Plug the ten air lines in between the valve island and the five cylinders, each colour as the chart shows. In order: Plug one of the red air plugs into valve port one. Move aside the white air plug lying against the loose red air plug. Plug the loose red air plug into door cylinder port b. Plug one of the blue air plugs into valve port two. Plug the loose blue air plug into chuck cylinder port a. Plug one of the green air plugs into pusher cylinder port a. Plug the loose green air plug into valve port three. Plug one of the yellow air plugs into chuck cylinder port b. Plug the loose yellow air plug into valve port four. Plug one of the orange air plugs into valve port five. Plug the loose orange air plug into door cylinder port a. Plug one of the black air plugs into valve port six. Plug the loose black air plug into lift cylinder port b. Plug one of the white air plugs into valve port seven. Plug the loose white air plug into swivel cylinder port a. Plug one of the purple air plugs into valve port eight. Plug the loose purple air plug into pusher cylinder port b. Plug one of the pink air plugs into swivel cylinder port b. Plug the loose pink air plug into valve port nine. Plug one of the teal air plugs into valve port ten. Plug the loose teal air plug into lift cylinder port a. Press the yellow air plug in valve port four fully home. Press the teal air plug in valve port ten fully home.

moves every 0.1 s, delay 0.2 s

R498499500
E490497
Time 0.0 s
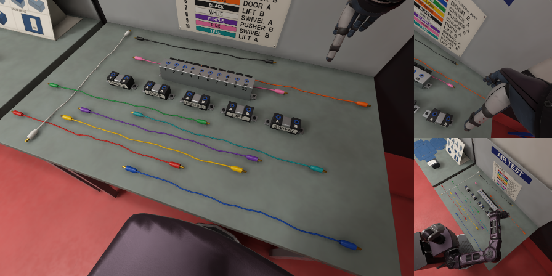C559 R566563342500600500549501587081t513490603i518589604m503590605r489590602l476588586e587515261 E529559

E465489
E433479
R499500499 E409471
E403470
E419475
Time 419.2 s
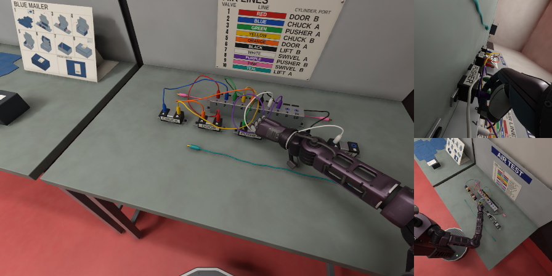C550 R545623366501540591402484509001t511529589i515548591m505537553r492536547l482535543e600588270 E500550

hold
hold
Ri505478484
Rt504516491i503485490m500500502r500499501l500500501
Rt502503498i500499497m500499506r500498505l500499503
Rt502493502i499510500m500499507r500499505l501497505
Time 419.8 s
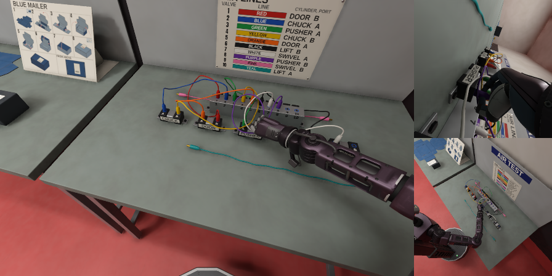C550 R545623365503541591401489509002t513528590i516548592m505537553r492536547l482535543e600584271 E500550

Rt501491502i498511500m500499506r500499504l501498505
Rt501490502i499510500m500500502
Rt500496500i499504500m500500503r500500502l500500502
Rt500500499r500500502
R499499499i500499500l500500501
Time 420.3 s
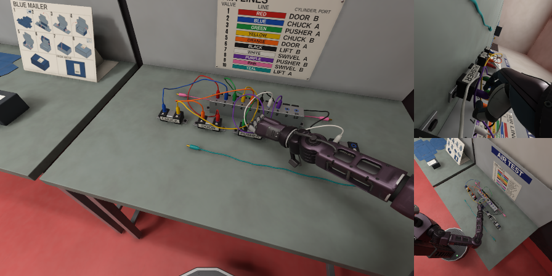C550 R546622366504541591401489509017t514519592i514560591m505536561r492534553l482533549e600584271 E500550

R499496494r500500501
R499491488
R498481483500502500500r500499501
R499471482499504501500
R501458488498508503500
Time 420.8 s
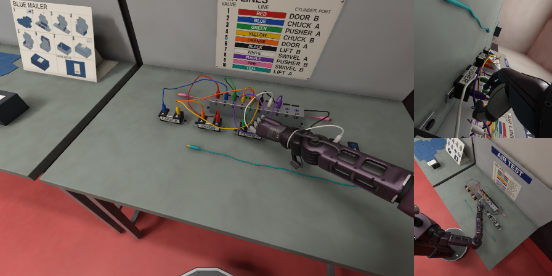C550 R545619362504541591401489509015t514520591i514559591m505536563r492534555l482532550e603580270 E500550

R503451496496512505500
R504445502495515506500e505453505
R504446503494515506500e502457505
R503453502495513505500
R502463501496510503500
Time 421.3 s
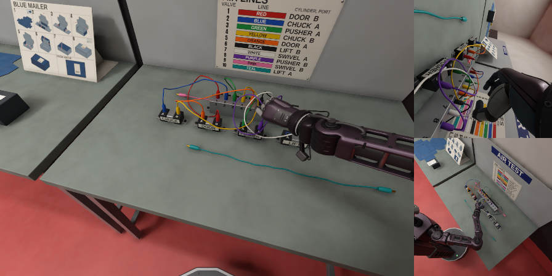C550 R548596360518547586406483530015t514520591i514559591m505536563r492533555l482532550e607558271 E500550

R500478500498506502500
hold
hold
hold
B501499500
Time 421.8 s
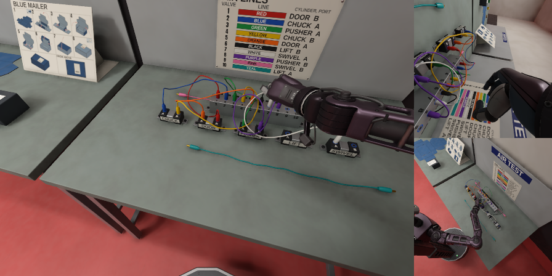C550 R549586360525551582410481539015t514520591i514559591m505536563r492533555l482532550e607552271 E500550

B505492500
B513479500
B520466500
B524461500
B521465501
B515476501
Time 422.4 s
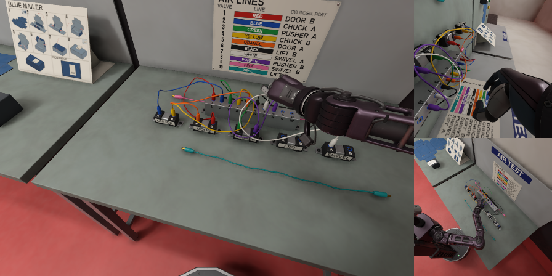C550 R549586360525551582410481539015t514520591i514559591m505536563r492533555l482532550e610552273 E500550

hold
hold
hold
hold
hold
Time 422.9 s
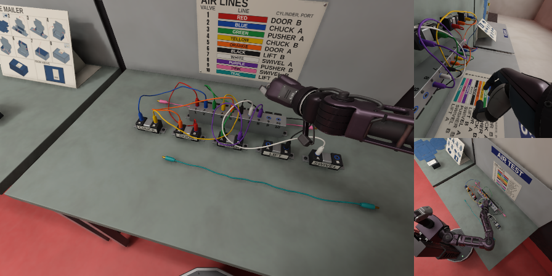C550 R548586359525551582410481539015t514520591i514559591m505536563r492533555l482532550e607552271 E500550

hold
hold
hold
R505499500499504501500
R513499502497509503500
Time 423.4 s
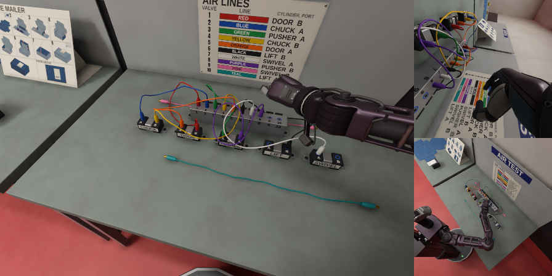C550 R549586360525551582410481539015t514520591i514559591m505536563r492533555l482532550e607552271 E500550

R520499504495514505500
R522498504494516506500
R524498504493518506500
R525498505493518506500
R526498505493518506500
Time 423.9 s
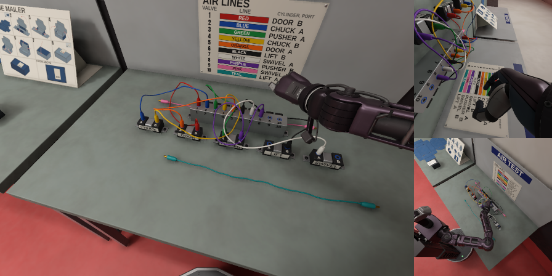C550 R556586361534558574419478554015t514520591i514559591m505536563r492533555l482532550e607551271 E500550

R526498505494518506500
R526498505494519506500
R526498505493519506500
R525498505493518506500e497491504
R526498505493518506500
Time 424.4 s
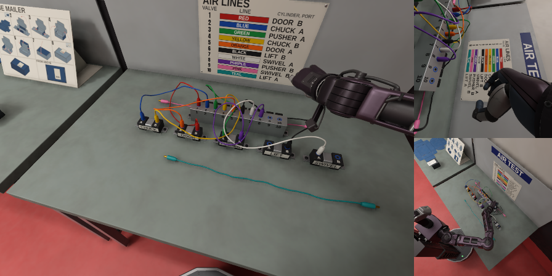C550 R571586363548571552445478581015t514520591i514559591m505536563r492533555l482532550e606549272 E500550

R527498506494518506500
R527499506494518506500
R526501505493518506500
R524504506493518506500
R524510507493518506500
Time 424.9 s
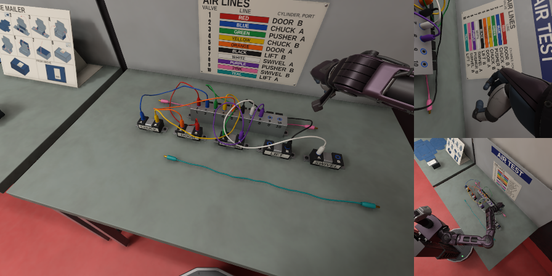C550 R585586365552581527475484595015t514520591i514559591m505536563r492533555l482532550e604546275 E500550

R522518507494518505500
R517529507495516505500
R511539507495514504500
R504545507496510503500e487514517
R499546506498507502500e487514516
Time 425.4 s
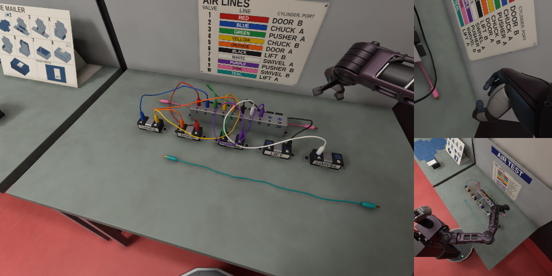C550 R595596368547588503505494600015t514520591i514559591m505536563r492533555l482532550e599549282 E500550

R497546505499505502500
R497544505499505502500
R498535504499504501500
R498523502499503500500
R498511500
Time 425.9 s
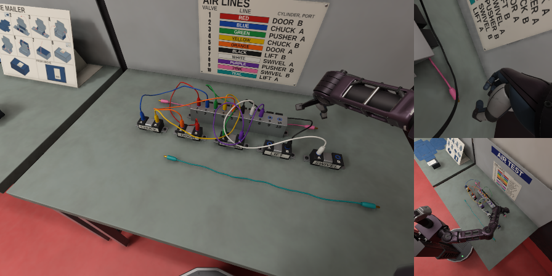C550 R596618371543590493517499599015t514520591i514559591m505536563r492533555l482532550e592558290 E500550

hold
hold
hold
hold
hold
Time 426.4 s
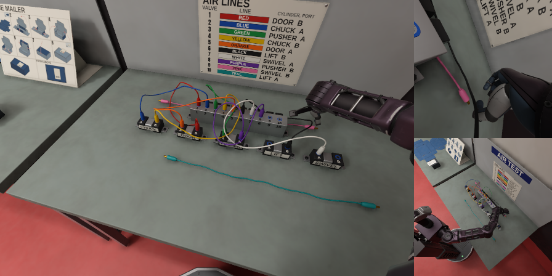C550 R595623371543590492518500598015t514520591i514559591m505536563r492533555l482532550e591560291 E500550

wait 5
R498505499
R497512499
R496520500500499500500
R495523500
R496521500
R497516499
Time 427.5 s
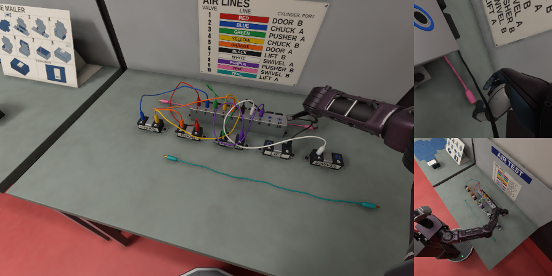C550 R594630371543590492518500598015t514520591i514559591m505536563r492533555l482532550e590563292 E500550

R499510499
R499506499
hold
hold
hold
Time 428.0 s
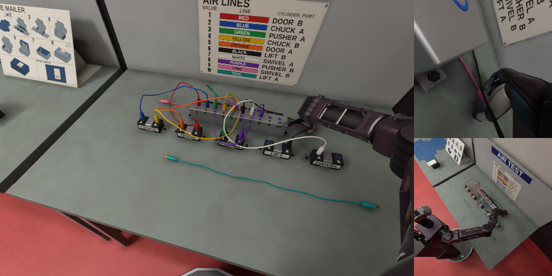C550 R594635371543590492518500598015t514520591i514559591m505536563r492533555l482532550e588566293 E500550

Rt501505500i501495500
hold
Ri501495500
Ri500495500
Ri500495500
Rt499497500i500495500
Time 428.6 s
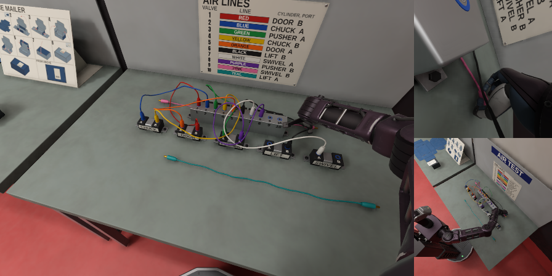C550 R594635371543590492518500598007t515525591i515553591m505536563r492533555l482532550e588566293 E500550

Ri501495500
Rt500497500i501495500
Ri500495500
Rt501501500i499500500
Rt501509497i501495497m500500498r500500499l500500499
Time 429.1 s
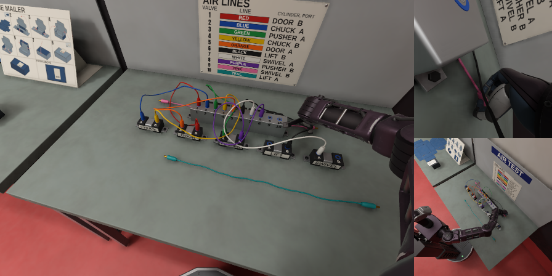C550 R594635372543590492518500598007t514522591i516546592m505536563r492533555l482532550e588566293 E500550

Rt501515494i502489493m500500497r500500498l500500498
Rt501516493i503487491r500500497l501500498
Rt501513494i502487492m500500497l501501498
Rt502515493i502485491m500500497r500500498l501501498
Rt502510495i502489494r500500498l500500498
